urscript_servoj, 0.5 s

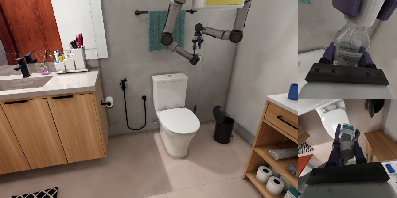R joints 13 15 -56 113 -159 107 67, 300 -30 1128, -2 1 -100, -9 -100 -1, 35. L joints 21 17 -104 77 -84 -65 -55, 307 -34 1035, 85 -52 -5, -52 -86 1, 60. Torso joints 731. Base. Camera -1214 724 1385, 89 -16 -44, -19 -98 -3
servoj([0.2252, 0.2584, -0.9747, 1.9711, -2.7720, 1.8713, 1.1635]) # right
rq_move(159) # right
servoj([0.3611, 0.2962, -1.8083, 1.3486, -1.4700, -1.1289, -0.9552]) # left
rq_move(92) # left
set_torso([0.731])
set_base([0.000, 0.000, 0.0000])

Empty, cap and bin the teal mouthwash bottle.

servoj([0.2215, 0.2541, -0.9706, 1.9700, -2.7781, 1.8710, 1.1785]) # right
rq_move(254) # right
servoj([0.3539, 0.2939, -1.8001, 1.3482, -1.4623, -1.1407, -0.9656]) # left
rq_move(116) # left
set_base([0.000, -0.062, 0.0007])
